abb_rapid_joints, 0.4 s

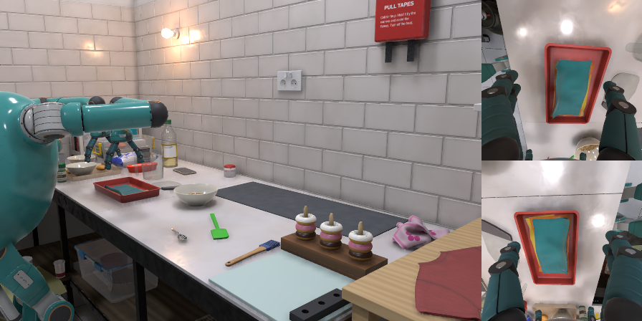R joints 101 51 -67 116 90 -93 -85, 424 -73 924, 5 0 -100, -99 14 -5, 126, tips 0 -75 146, 12 74 146, -12 74 146. L joints 96 63 -65 114 -90 92 64, 461 152 922, 5 0 -100, 99 -14 5, 126, tips 0 75 145, 12 -74 146, -12 -74 146. Torso joints 427. Base. Camera -531 -1552 1246, 74 65 -19, 66 -75 -2
T_ROB_R: MoveAbsJ [101.0,51.5,-66.7,115.8,89.7,-93.1,-85.4], vmax, fine, tool0;
T_ROB_R: g_MoveTo 126.1;
T_ROB_R: Set_thumb [0.0,-75.1,145.8];
T_ROB_R: Set_index [11.5,74.3,146.4];
T_ROB_R: Set_middle [-11.5,73.6,146.5];
T_ROB_L: MoveAbsJ [96.5,62.8,-64.7,113.5,-89.8,91.7,64.0], vmax, fine, tool0;
T_ROB_L: g_MoveTo 126.1;
T_ROB_L: Set_thumb [0.0,75.3,145.5];
T_ROB_L: Set_index [11.5,-74.1,146.4];
T_ROB_L: Set_middle [-11.5,-74.0,146.3];
Set_torso [427.0];
Set_base [0.0,0.0,0.0];

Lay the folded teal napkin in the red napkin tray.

T_ROB_R: MoveAbsJ [104.1,54.2,-65.9,120.0,91.3,-94.3,-82.9], vmax, fine, tool0;
T_ROB_R: Set_thumb [0.0,-74.2,145.9];
T_ROB_R: Set_index [11.5,73.5,146.8];
T_ROB_R: Set_middle [-11.5,74.1,146.3];
T_ROB_L: MoveAbsJ [97.7,66.9,-62.3,118.6,-88.4,92.3,65.8], vmax, fine, tool0;
T_ROB_L: Set_thumb [0.0,75.2,145.7];
T_ROB_L: Set_index [11.5,-73.6,146.4];
T_ROB_L: Set_middle [-11.5,-73.9,146.4];
Set_torso [427.8];
Set_base [0.0,-0.2,0.0];
